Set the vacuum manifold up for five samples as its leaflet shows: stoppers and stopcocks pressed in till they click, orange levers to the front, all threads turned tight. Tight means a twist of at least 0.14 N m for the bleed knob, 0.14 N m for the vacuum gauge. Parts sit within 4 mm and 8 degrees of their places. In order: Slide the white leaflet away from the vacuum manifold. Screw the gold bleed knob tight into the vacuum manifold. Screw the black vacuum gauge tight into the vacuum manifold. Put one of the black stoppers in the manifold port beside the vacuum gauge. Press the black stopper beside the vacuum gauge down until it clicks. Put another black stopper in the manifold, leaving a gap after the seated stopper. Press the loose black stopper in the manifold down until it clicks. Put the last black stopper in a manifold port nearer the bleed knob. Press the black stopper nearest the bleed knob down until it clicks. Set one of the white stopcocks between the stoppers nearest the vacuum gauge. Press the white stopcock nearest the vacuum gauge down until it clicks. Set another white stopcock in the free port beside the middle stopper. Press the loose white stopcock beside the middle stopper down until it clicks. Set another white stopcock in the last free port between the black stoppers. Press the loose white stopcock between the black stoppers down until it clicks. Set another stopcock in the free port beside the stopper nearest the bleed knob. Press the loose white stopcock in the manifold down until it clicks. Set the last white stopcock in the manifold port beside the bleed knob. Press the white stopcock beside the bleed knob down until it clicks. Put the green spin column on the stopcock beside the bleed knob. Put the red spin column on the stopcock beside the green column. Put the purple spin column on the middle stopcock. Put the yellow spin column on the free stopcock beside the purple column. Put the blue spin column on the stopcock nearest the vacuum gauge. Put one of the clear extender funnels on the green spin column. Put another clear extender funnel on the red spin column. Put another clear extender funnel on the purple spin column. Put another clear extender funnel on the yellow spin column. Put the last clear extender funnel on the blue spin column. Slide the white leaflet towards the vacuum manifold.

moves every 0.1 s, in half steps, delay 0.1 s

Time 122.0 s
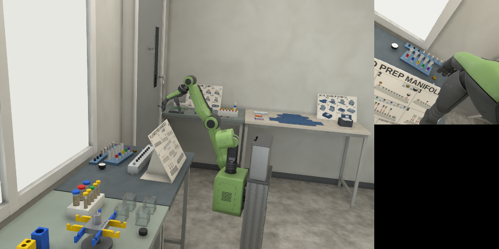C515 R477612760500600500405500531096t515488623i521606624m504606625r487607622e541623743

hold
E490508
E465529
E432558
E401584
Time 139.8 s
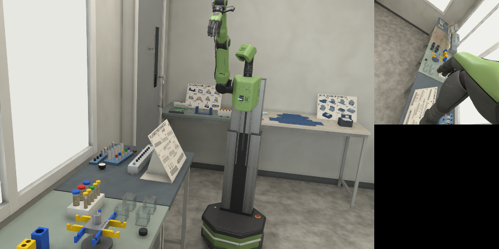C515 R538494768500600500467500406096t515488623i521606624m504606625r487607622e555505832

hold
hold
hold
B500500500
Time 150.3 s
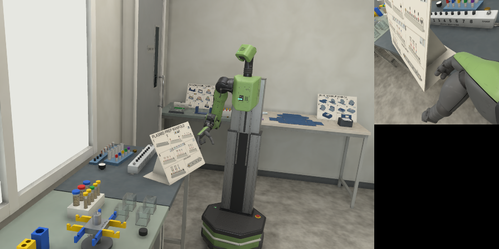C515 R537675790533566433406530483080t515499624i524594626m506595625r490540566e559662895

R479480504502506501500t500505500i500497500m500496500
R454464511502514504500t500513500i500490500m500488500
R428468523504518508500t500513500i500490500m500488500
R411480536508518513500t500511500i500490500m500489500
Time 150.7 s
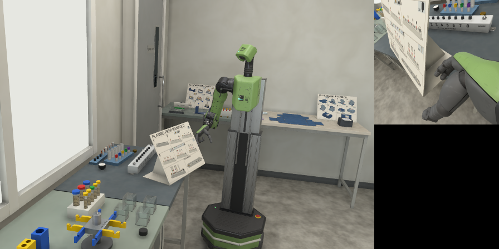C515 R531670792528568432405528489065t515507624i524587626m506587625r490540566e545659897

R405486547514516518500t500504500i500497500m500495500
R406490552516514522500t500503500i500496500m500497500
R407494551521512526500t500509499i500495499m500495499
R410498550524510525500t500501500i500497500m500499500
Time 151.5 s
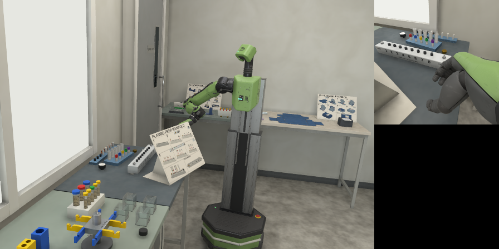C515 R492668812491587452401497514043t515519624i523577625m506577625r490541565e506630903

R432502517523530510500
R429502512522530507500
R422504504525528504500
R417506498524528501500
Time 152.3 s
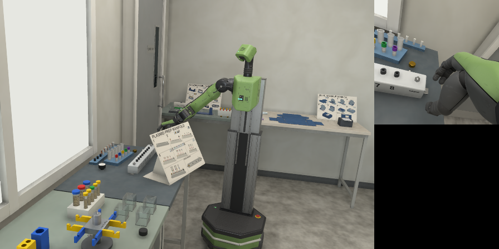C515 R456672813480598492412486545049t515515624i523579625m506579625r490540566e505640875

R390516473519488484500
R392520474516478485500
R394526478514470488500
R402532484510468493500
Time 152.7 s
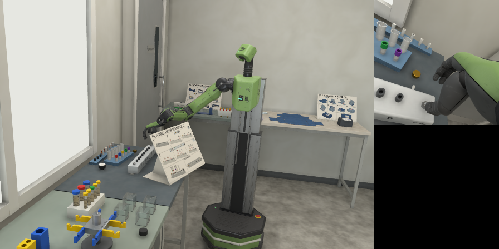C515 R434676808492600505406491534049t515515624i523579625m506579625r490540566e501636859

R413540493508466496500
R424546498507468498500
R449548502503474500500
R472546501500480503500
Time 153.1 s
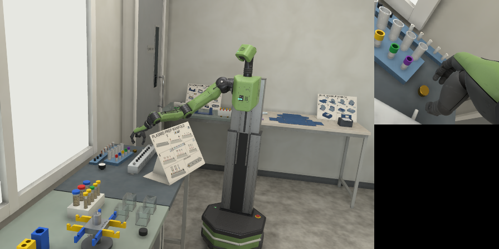C515 R416685807496599510401495511049t515515624i523579625m506579625r490540566e498630849

R489528502
R496508502499496502500
R499500502
hold
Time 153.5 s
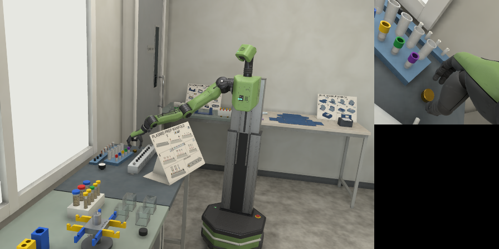C515 R414690807495599509400494505049t515515624i523579625m506579625r490540566e499630848

R502502501t500504500i500496500m500496500
R502518501500496500500t500512500i500488500m500489500
R503532502500492500500m500489500
R502534501500492500500t500510500i500490500m500489500
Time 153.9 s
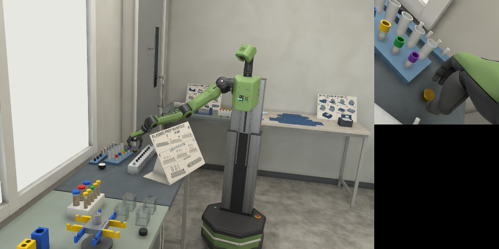C515 R414694807494599509400494502030t515524624i524569625m506570625r490540566e499631847

R502526501500492500500t500502500m500496500
R501514498t500501500m500497500
Rm500500499r500500499
Rt501508498i499496499m500497499r500500497
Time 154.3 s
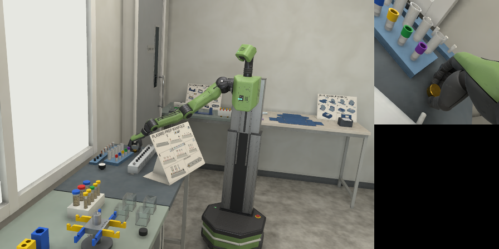C515 R414697807494599509400494498024t515526624i524565626m506565625r490540566e500631847

Rt501514496i499494498m500495498
Rm500494498r500500497
Rt501514497i499492498m500493498r500500497
Rt501513497
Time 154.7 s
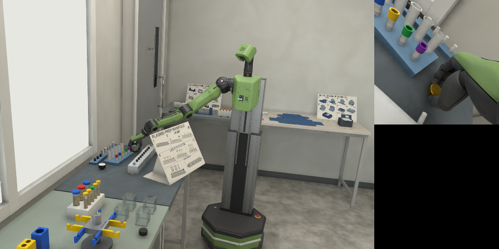C515 R414697807494599509400494498021t515529623i523565625m506565624r490540563e500631847

R500498500r500500497
R500488500500504500500r500501497
R500472500500508500500
R503452492500510500500m500494498r500501497
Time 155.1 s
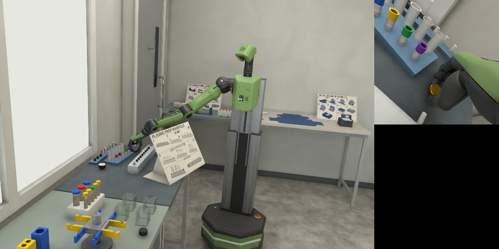C515 R414696807494599509400494500021t515528624i523564625m506564625r490541559e499631847

R509436484500510500500
R512416477500510500500
R515402474500508500500t502513496r500501499
R517394470500506500500
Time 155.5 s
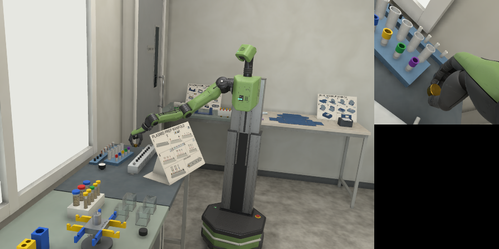C515 R416681804495599510400494508021t515528624i523564625m506564625r490541557e498630848

R520394470
R517394470500498500500
R517394470500494500500
R517394470500492500500
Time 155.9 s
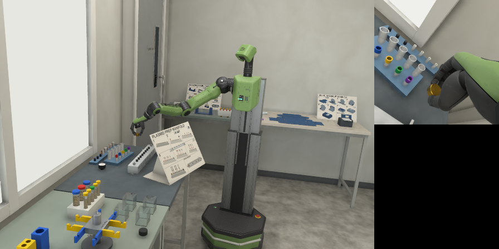C515 R420658797494599509401494508021t516528624i523565625m506564625r490542556e495625846

R519394472500488500500
R519394472500484500500
R519396472500482500500
R518404473501482498500
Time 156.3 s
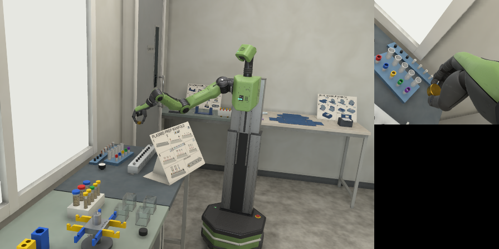C515 R424636791493599509400493499021t516528624i523565625m506564625r490542556e493618840

R515416476501482498500
R509448484
R502482494500496500500
hold
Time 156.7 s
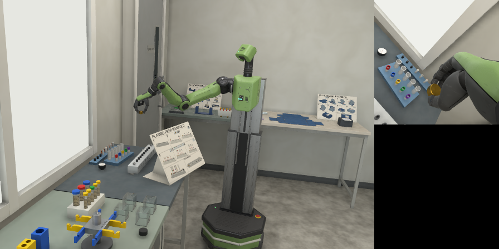C515 R426621787493599508401494488021t516528624i523565625m506564625r490542556e493613836

hold
hold
B502500506
B506500516
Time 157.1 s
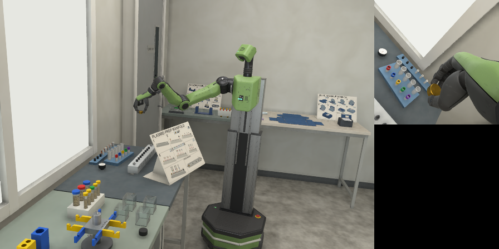C515 R426622787493599508401494488021t516528624i523565625m506564625r490542556e493613835

B510500528
R503500492 B514500540
B517501550
B521501559
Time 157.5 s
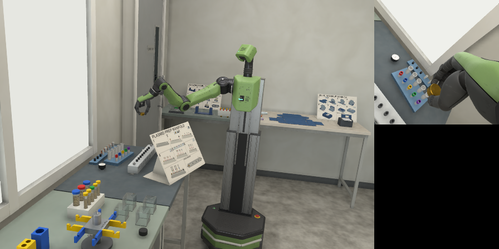C515 R433622766493599507402494479021t516528624i523565625m506564625r490542556e496613817

B523501565
R503500497 B525502570
R503500497500500500500 B527502576
B529502579
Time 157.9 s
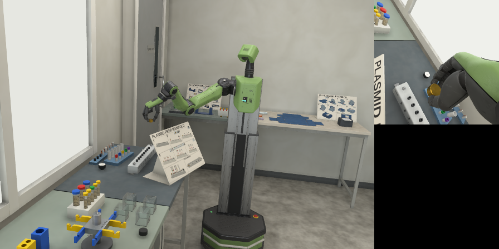C515 R455622722491599506409494460021t516528624i523565625m506564625r490542556e507613784

B529502579
B528502579
B527502577
B525502572
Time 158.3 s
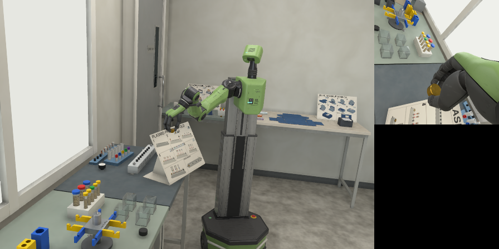C515 R492622677490599504421494439021t516528624i523565625m506564625r490542556e527613750

B524502566
B521502558
B518501549
R498498502 B515501540
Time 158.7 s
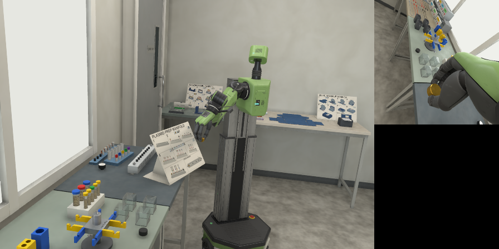C515 R529622648489599502434494425021t516528624i523565625m506564625r490542556e548613727

R497496505 B511501530
B507501520
R496498503 B502501509
B493501509
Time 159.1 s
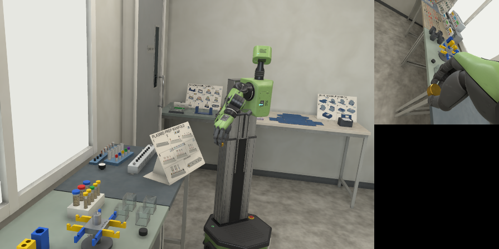C515 R545622638489599501440494420021t516528624i523565625m506564625r490542556e556613720

B481500519
B467500536
R503492508 B456498549
R505494508 B447497559
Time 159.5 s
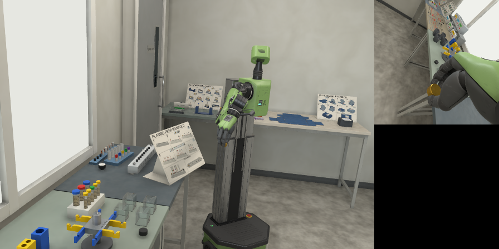C515 R552622642489599501445495417021t516528624i523565625m506564625r490542556e559613727

B440497564
B437496565
B438496566
B441496563
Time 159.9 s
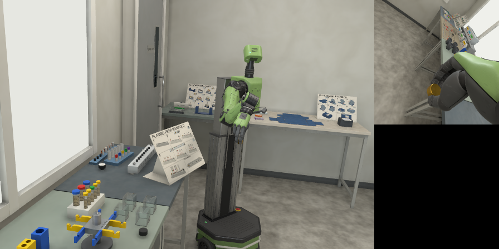C515 R575622657489599498461494408021t516528624i523565625m506564625r490542556e566613741

B448497554
B458498544
B470498531
R500502494 B482499518
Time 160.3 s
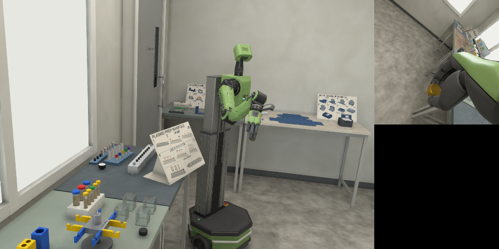C515 R590621671490599496475494403021t516528624i523565625m506564625r490542556e569613751

hold
R501500496
hold
R500500500
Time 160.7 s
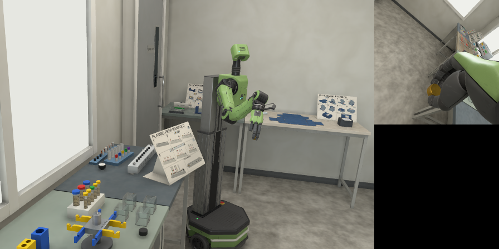C515 R592622672490599496477494403021t516528624i523565625m506564625r490542556e569613752

hold
hold
hold
hold
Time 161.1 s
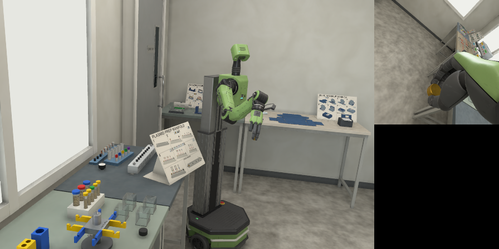C515 R592621672490599496477494403021t516528624i523565625m506564625r490542556e568613752

B498500502
B491500509
B480500521
R498496506 B468499532
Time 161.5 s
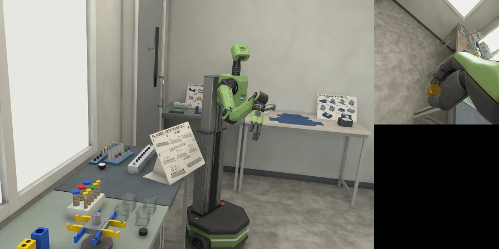C515 R594622674490599497479494402021t516528624i523565625m506564625r490542556e569613754

R497494508 B457499541
B449498548
R498496504 B442497556
B437497562
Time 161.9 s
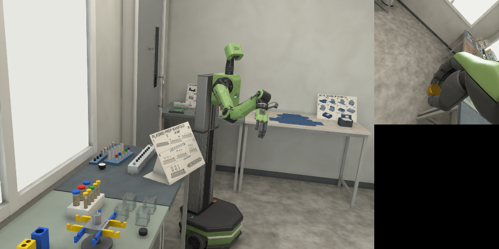C515 R605622689490599495492494400021t516528624i523565625m506564625r490542556e570613766

B434496565
B434496567
B435496565
B438497560
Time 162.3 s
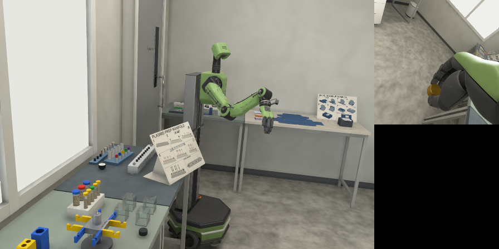C515 R617621714492599493512494401021t516528624i523565625m506564625r490542556e568613782

B443497555
B451497549
B460498540
R504502499 B470499528
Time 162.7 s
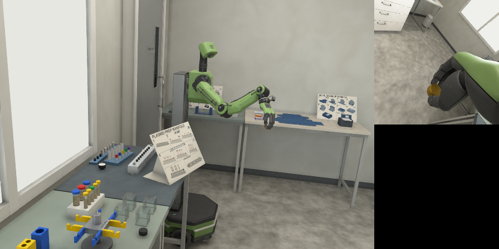C515 R623621736493599492528494404021t516528624i523565625m506564625r490542556e564613794

B481499518
R502502496t500513497r500501499 B492499508
R502500496 B499499498
B501499489
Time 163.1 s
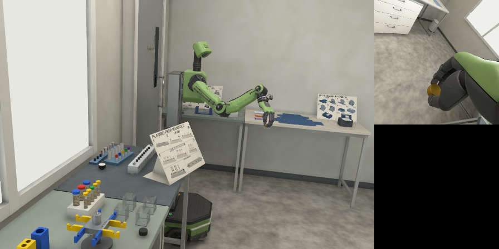C515 R623621741493599492532494405021t515528624i523564625m506564625r490543556e561613796

B501499480
B500499471
R494498500 B500499462
B500499454
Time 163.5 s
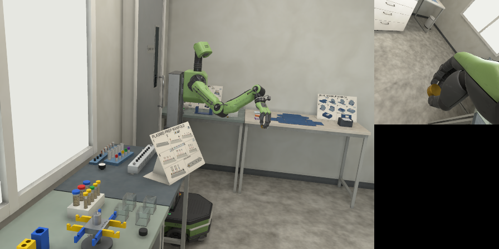C515 R612621733492599492525494403021t515528624i523564625m506564625r490543555e552613792

R499500499500500500500 B500499447
B500499441
B500499434
B500499429
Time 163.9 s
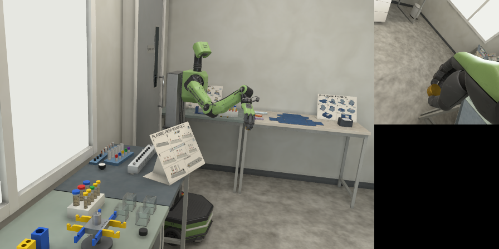C515 R582622718491599493509494401021t515528624i523564625m506564625r490543555e532613786

R497498501 B500499425
Rt502514496m500495498 B499499422
R499498502 B499499419
B500499417
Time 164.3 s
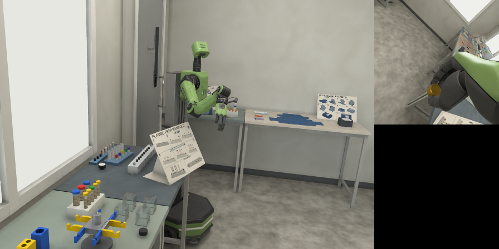C515 R538622705490599496486494401021t515528624i523564625m506564625r490543555e503613783

B500499416
B499499417
B499499419
B499499420
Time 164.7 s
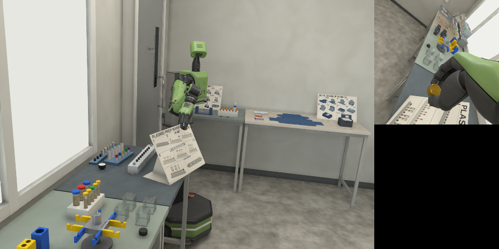C515 R487622704489599498462494408021t515528624i523564625m506564625r490543555e473613787

B499499424
B499499427
B500499432
B500499439
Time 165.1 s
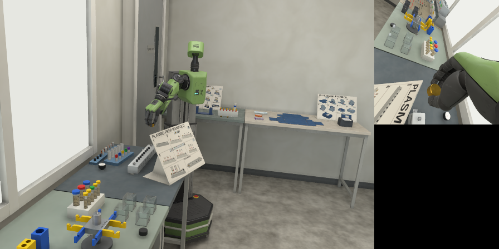C515 R442622713489599501442494419021t515528624i523564625m506564625r490543555e448613797

B499499446
R504498501 B499499452
B499499458
B499499467
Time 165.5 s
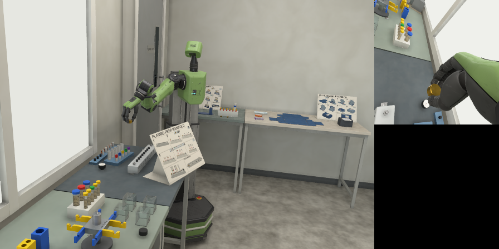C515 R413621725489599502430494429021t515528624i523564625m506564625r490543555e433613806

R502500499 B499499476
B499499485
R504500499 B500499494
hold
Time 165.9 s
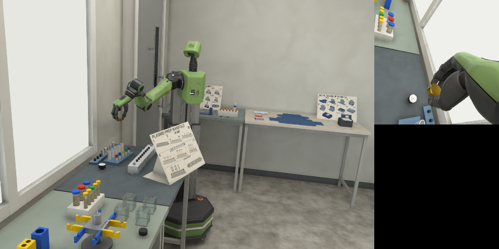C515 R401621732490599503426494433021t515528624i523564625m506564625r490543555e428613810

hold
hold
R501498502t503513496
hold
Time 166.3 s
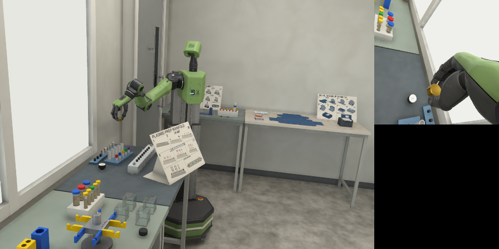C515 R402622731490599503426494433021t515528624i523564625m506564625r490543555e428613810

hold
hold
R511522496500498500500 B500500500
R522548491500496500500
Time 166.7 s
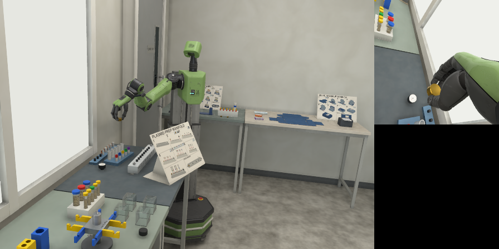C515 R402622731490599503426494433021t516528624i523565625m506564625r490543555e428614810

R533572485500494500500
R539584483500492500500
R541590483500488500500
R543592482500484500500
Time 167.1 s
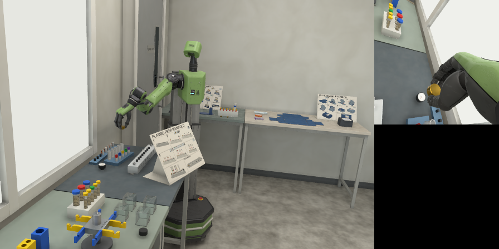C515 R409638728489599503430494429021t516528624i523565625m506564625r490543555e432622813

R542592480500482500500
R544592480500482500500
R544592481498480501500t500513497m499495499
R543590482498478501500
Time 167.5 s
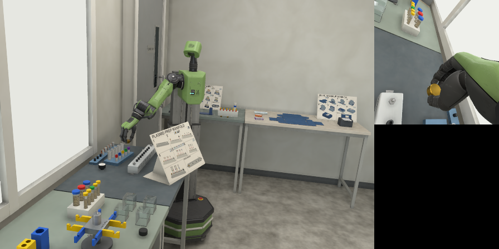C515 R418658724489599501440495420021t516528624i523565625m506564625r490543555e438631816

R537580484500480500500
R533570485500482500500
R525554488500486500500
R520540491500490500500
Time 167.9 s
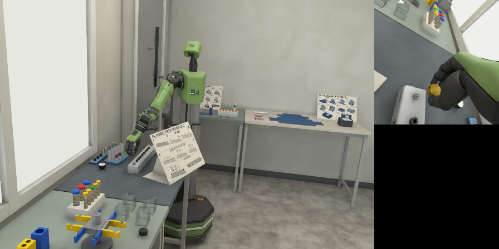C515 R425675721489599500452495412021t515528624i523564625m505564625r490543555e443635816

R511520496t501511497m500496499
R504508499498498501500i500493498
R500500500m501497499
Rt501510497
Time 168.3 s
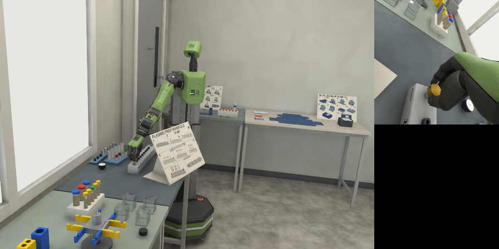C515 R427679720489599499455494411021t515528624i524564625m505564626r490543555e444635816

Rt501509498i499494498
R498504501t501508498
R498508501t502509498
R499514503t502510497m499496498
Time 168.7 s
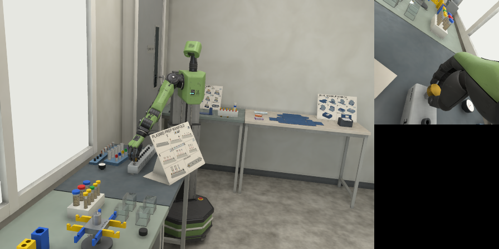C515 R427680720489599499455494411021t515528624i525564625m506564626r490543555e443635817

R501516502499500498500t502511497
R500510500496510493500t502514497i498492498m500494498
R498502501494520487500t502515496i498491497m500494498
R499500503491524484500
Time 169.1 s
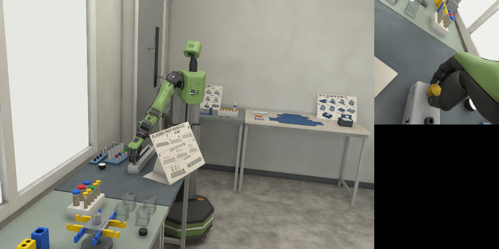C515 R427682720492600497451494413020t515528624i524564625m506564625r490543555e443636817

R497500503489526485500t503514496
R497500503489526485500t504513497i498491498
R497500503487524485500
R499500503484524484500
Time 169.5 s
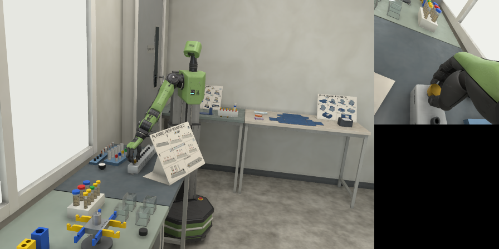C515 R426682720503599490435494424020t515529624i524564625m506564625r490543555e442637819

R499500503485522486500t503512497i499492498m500495499
R499494503491514490500t502510498i499493498m500497500
R501488502497506497500t502508498i499494498m500498500
R502488499t502506499i499494498r500500501
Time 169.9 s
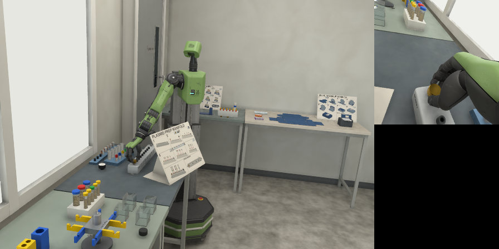C515 R426682720509598481425494434021t515528624i524564626m506564626r490543555e441639821

Rt502504499i499495498m501498499r500499502
Rt502503499i499496499m501499499r500499503
Rt501503499i499498499r500499503
Rt500502500r500499502
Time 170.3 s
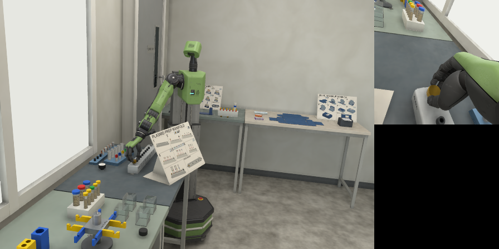C515 R426681720509598481425494434022t517527624i524564626m506565626r490542558e441638821

R500502500t500501500i500499500m500499500r500500499
R500506500t500499500i500501500m499500500
R501508502t500498500i500502500m500502500r500501498
R501508497500498500500t500497500i500504500m500504500
